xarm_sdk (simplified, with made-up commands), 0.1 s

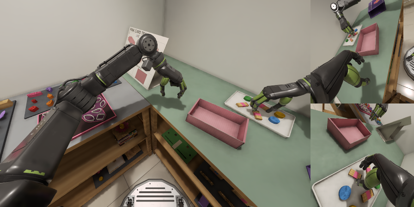R 423 -495 847, 0 0 -100, 34 94 0, 37, tips 14 21 124, 23 73 125, 6 73 125, -10 40 66, -22 39 60. L 472 -77 897, -2 -2 -100, 13 99 -2, 56, tips 15 -11 125, 24 -82 125, 7 -83 125, -10 -40 66, -22 -39 60. Base. Head 0 45. Camera 103 -3 1204, 71 0 -71, 0 -100 0
right.set_servo_cartesian([422.6, -494.8, 847.0, -179.8, 0.1, 160.0])
right.set_gripper_position(331)
right.move_thumb(14.4, 20.7, 124.2)
right.move_index(23.3, 73.1, 125.3)
right.move_middle(5.9, 73.2, 125.2)
right.move_ring(-9.8, 40.2, 66.0)
right.move_little(-21.6, 39.2, 59.7)
left.set_servo_cartesian([471.8, -76.6, 896.7, -178.8, -1.1, 172.6])
left.set_gripper_position(498)
left.move_thumb(14.6, -11.2, 124.7)
left.move_index(23.6, -82.3, 125.4)
left.move_middle(6.6, -82.6, 125.0)
left.move_ring(-10.2, -40.5, 66.2)
left.move_little(-21.5, -39.1, 59.6)
base.move(0.0, 0.0, 0.0)
head.move(0.0, 44.9)

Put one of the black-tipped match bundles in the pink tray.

right.set_servo_cartesian([423.6, -493.8, 827.4, -179.9, 0.2, 160.0])
right.set_gripper_position(332)
right.move_thumb(14.5, 21.0, 124.2)
right.move_index(23.3, 72.5, 125.3)
right.move_middle(5.9, 72.6, 125.1)
right.move_ring(-9.8, 40.1, 66.0)
right.move_little(-21.4, 39.3, 59.8)
left.set_servo_cartesian([471.9, -76.5, 896.6, -178.9, -1.0, 172.6])
left.set_gripper_position(497)
left.move_thumb(14.7, -11.0, 124.7)
left.move_index(23.6, -82.5, 125.5)
left.move_middle(6.6, -82.5, 125.0)
left.move_ring(-10.3, -40.5, 66.1)
left.move_little(-21.3, -39.1, 59.0)
base.move(0.0, 0.1, 0.0)
